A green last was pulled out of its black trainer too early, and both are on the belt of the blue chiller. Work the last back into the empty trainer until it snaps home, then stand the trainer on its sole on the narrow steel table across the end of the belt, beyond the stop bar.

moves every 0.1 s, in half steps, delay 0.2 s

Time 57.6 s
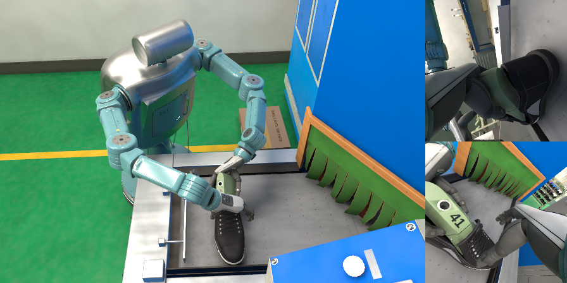C547 R510754399500600509600500502096t515490624i521604625m504604625e427712430 L506762423502554416600493498054t508490623i523422625m506420624e533732531

L506522473501518470500t508453486
L506524473501518470500
L506524473502510480500
L508526474501504489500
hold
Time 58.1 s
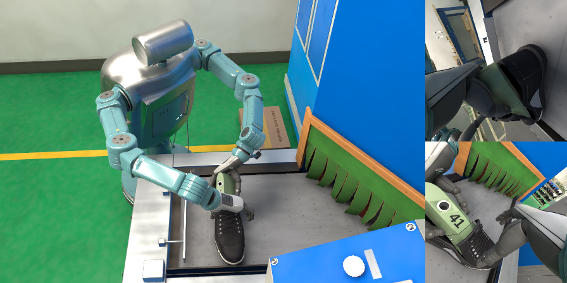C547 R510753399500600508600500502096t515490624i521604625m504604625e427712430 L506762423501553415595473485054t520490624i521420624m504423624e528728527

hold
L507528476501492507500
L507528476500484521500
L508526474499480527500
L506526473499480530500
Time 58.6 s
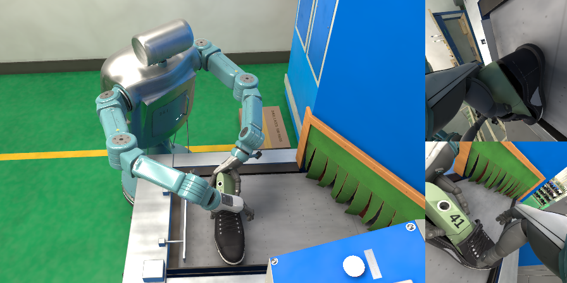C547 R510754399500600509600500502096t515490624i521604625m504604625e427712430 L506762423502553415596476487054t517490624i521421624m504423624e530730528

L507524472498480531500e494528499
L505524471498480531500
L506522469498480531500
L506522469497478533500
L508524470495476536500
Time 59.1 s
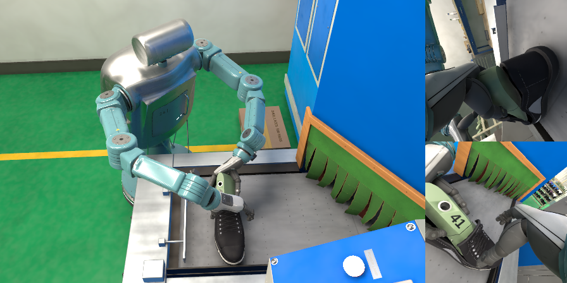C547 R510753399500600508600500502096t515490624i521604625m504604625e427712430 L506762423503553415600500503053t506491623i524423624m506421624e533734532

L508524470496476539500
L509526468494474543500t515453487
L509528468493470544500
L502506492502500501500
L504506493502506492500
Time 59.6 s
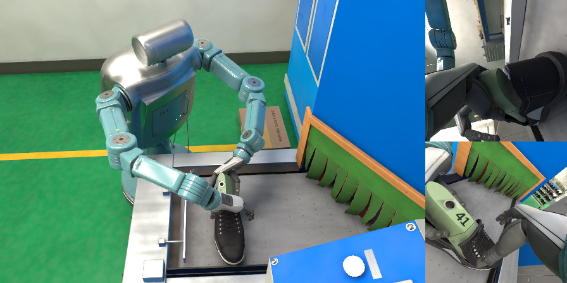C547 R510753399500600508600500502096t515490624i521604625m504604625e427712430 L505762422502553415595525518052t500489622i525425625m507420625e536739535

hold
hold
hold
Lt514453489i497526493m499516496
L503506495t507477498i498513498m499508499
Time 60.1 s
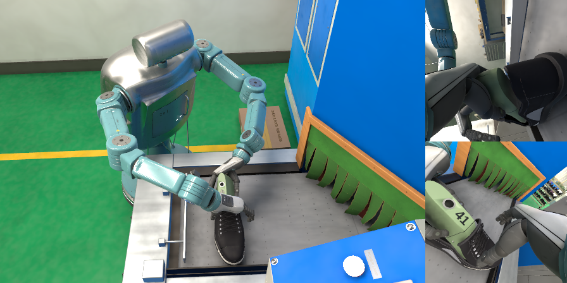C547 R510754398500600509600500502096t515490624i521604625m504604625e427712430 L505762422502554416597518514053t503490623i524424625m506421625e536738535

L504504498t501500500i500500501m500501500
L504502498t500501500i500499500m500499500
L504502498500498504500t501501500i500499500m500499500
L505502498499502493500t501501500i500498500m500498500
L507502499501508482500t501502500i500497500m500497500
L509502500501512478500t507507501i499491500m499491500
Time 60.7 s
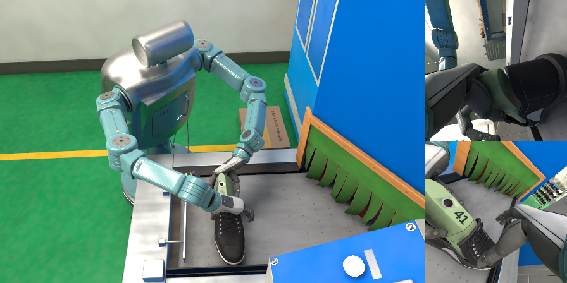C547 R510754398500600509600500502096t515490624i521604625m504604625e427712430 L505762423502554416597519514058t502493622i524422625m506419625e536738535

L508502502500512475500t511509501i498486499m499487499
L505500503501512473500t510504502i497489500m499491500
L505500503502512476500t506499501i498496500m499498500
L504500500502508485500i499501500m499503500
L502502501501504494500t501497500
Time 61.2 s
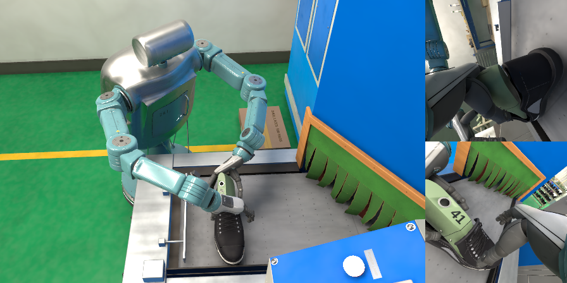C547 R510754398500600509600500502096t515490624i521604625m504604625e427712430 L506762424505553415600496504079t513501624i521407625m505406625e536733533

L500502500i500501500
hold
L500502500501502498500t501497500i500504500m500503500
L498506499499506490500t501491500i500509500m500508500e496492495
L498512496496510482500t500487500i500513500m500512500
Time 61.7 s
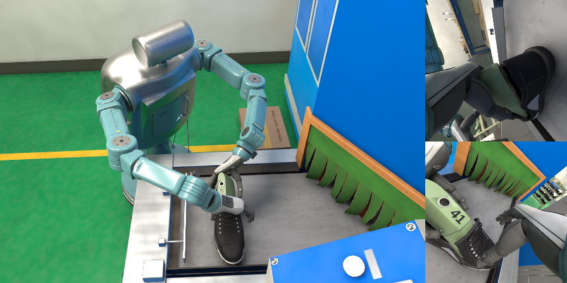C547 R510754398500600509600500502096t515490624i521604625m504604625e427712430 L507762424505553415600491501073t515497624i521409625m504409625e535732533

L499510497496508486500t500488500i500500501m500512500
Lt500499500i500497500m500512500
L504504498t501484498i500511499m500503499
Lt502466493i500525496m501510497
Lt504453485i499532493m501515495
